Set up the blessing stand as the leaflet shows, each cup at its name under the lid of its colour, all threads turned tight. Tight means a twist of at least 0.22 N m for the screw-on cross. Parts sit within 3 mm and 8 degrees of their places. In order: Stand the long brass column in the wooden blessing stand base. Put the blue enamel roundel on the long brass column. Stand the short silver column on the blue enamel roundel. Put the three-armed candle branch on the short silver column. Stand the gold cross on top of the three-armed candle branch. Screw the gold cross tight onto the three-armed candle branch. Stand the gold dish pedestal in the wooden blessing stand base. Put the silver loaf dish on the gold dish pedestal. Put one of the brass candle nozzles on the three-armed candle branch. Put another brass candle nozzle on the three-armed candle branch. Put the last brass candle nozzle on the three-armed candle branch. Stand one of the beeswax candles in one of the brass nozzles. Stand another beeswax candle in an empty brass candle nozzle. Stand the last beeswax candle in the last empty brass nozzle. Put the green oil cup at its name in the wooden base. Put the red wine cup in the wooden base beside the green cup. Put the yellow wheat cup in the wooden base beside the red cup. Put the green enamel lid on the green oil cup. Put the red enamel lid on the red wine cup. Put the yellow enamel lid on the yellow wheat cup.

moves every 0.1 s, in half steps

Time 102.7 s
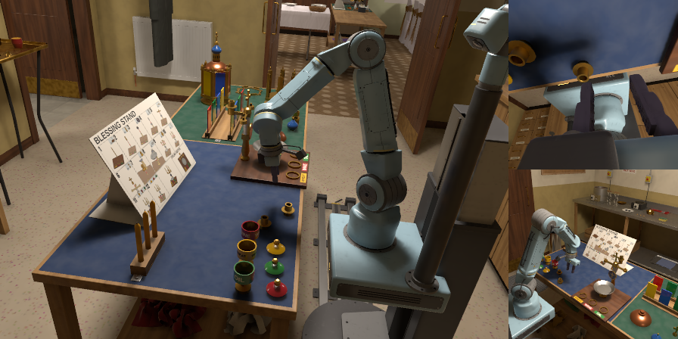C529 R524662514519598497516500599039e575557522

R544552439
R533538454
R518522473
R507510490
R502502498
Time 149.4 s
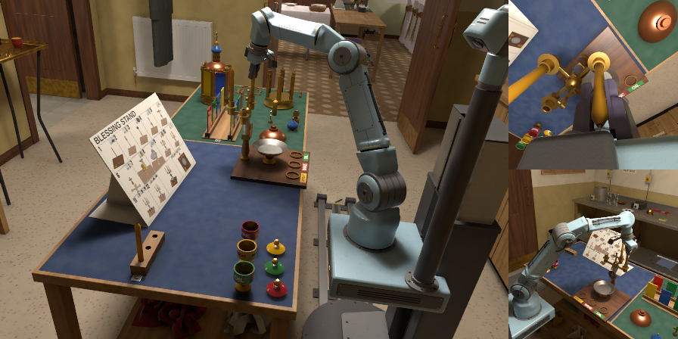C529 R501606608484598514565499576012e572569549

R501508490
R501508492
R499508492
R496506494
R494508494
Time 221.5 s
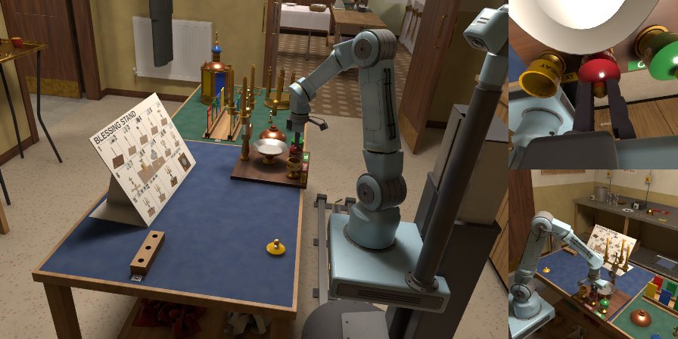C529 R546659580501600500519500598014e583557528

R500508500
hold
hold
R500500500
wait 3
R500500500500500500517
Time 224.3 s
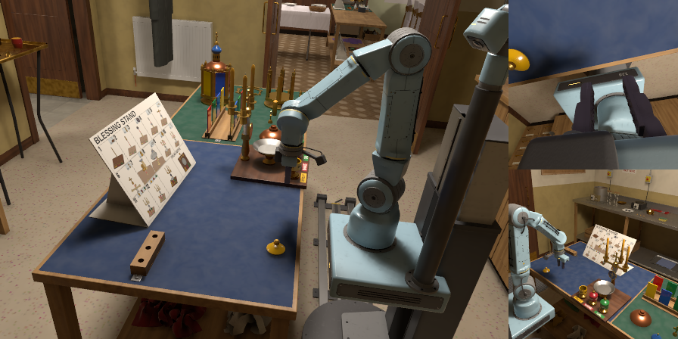C529 R529653500500600501517499599031e594551497

R475528386
R474532384
R473536386
R475540390
R479544398e404526502
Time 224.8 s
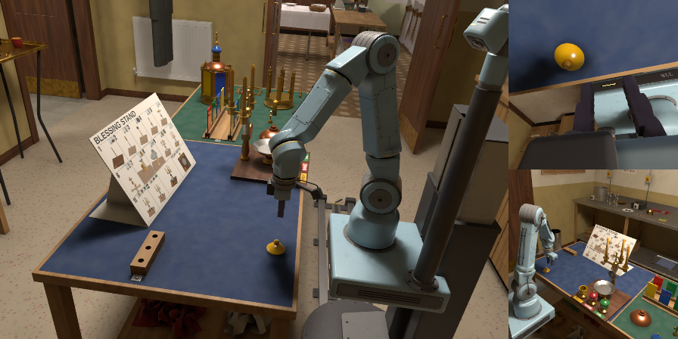C529 R523663470500600500516500599031e575554500

R481544417e412528492
R486542443e431524487
R494534470500498502500
R497518490
hold
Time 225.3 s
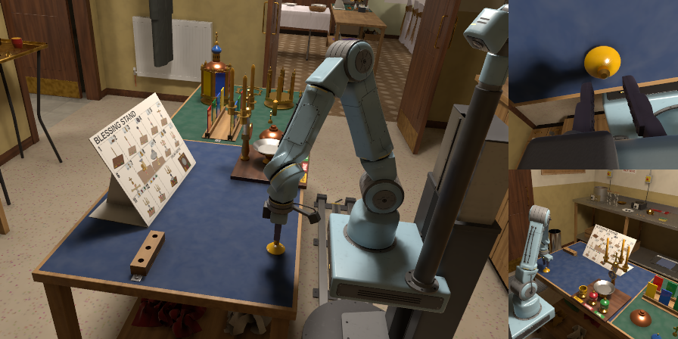C529 R521671459500600500515500599031e560559497

hold
R500500500
R500506500
R500522500
R500536502
R502536506
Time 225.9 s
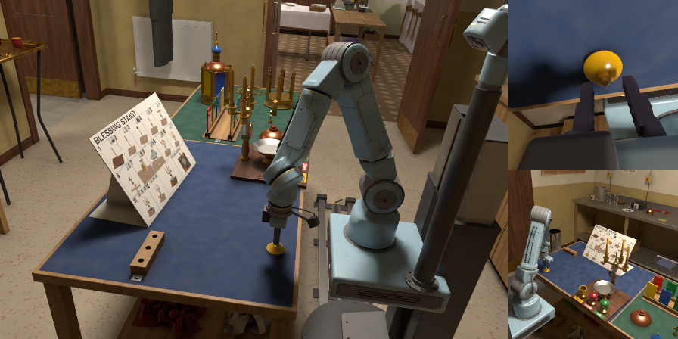C529 R521676459500600500515500599031e556561497

R501524508
R500512506
R500504502
hold
hold
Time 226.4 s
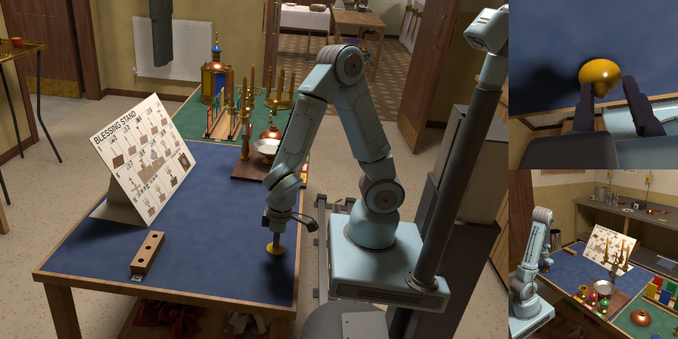C529 R521679460500600500515500599031e554562496

R500500500500500500476
hold
hold
hold
hold
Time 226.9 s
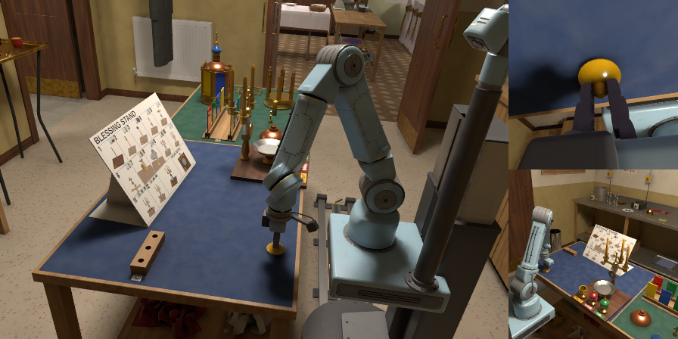C529 R521679460500600500515500599015e554562496

hold
R500492500
R502476504
R505460520
R509448549
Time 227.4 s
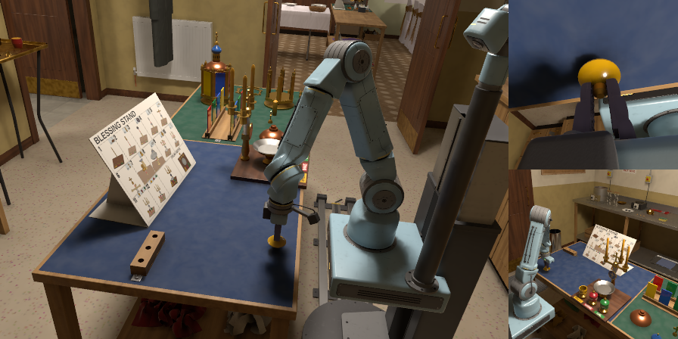C529 R521673463500600500515500599014e559560498

R515446573
R520452594500502498500
R523458606
R523464610
R525468610500500500500
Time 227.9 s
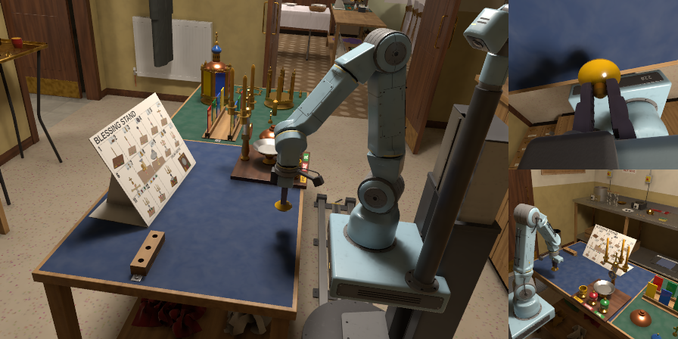C529 R527660491500600499516501599014e583552502

R525472612500502500500
R524472616
R525476614
R524478616
R524482618
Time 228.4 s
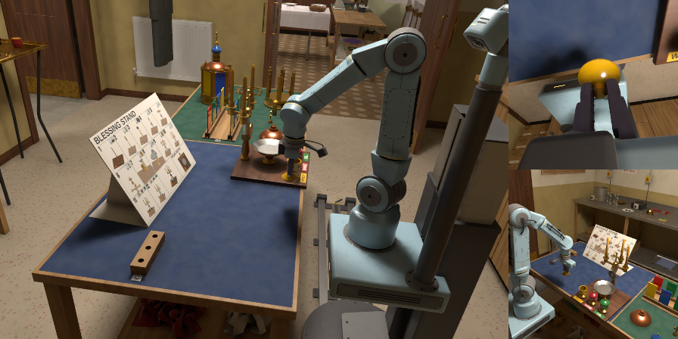C529 R534654522500600499517501598014e593551499

R522486618502502500500
R524490618
R523494614
R521502606
R520512594
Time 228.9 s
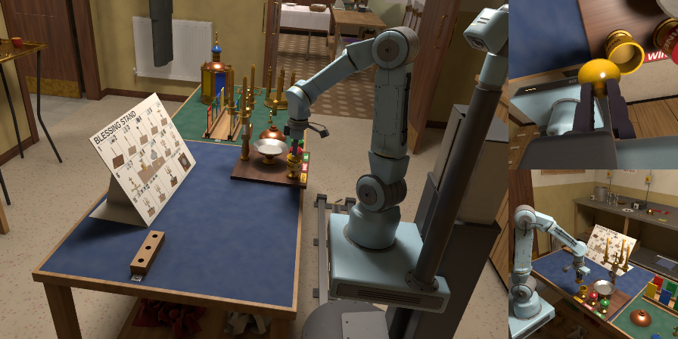C529 R541652552500600500518500598014e591552508

R514520563
R506522536
R501514514
hold
hold
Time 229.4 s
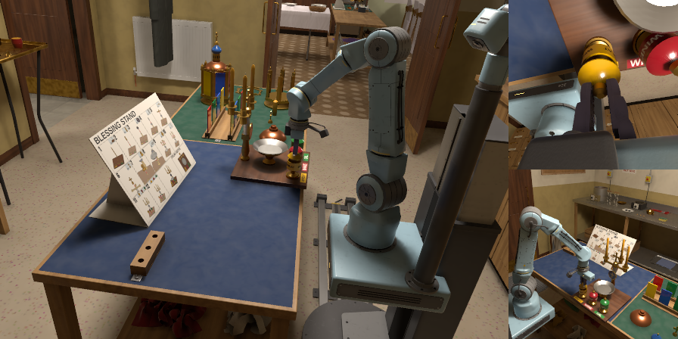C529 R542656559500600500518500598014e588553514

hold
R500502500
R500506500
R500510502500502498500
R500510502e499502516
R498510500500500500500
